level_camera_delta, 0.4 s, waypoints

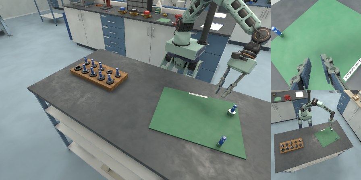R 422 482 544, -42 85 -31, -60 0 80, 27. Base. Camera 617, 0 65 76, 100 1 0

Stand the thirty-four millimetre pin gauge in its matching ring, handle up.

R580520465500500501500
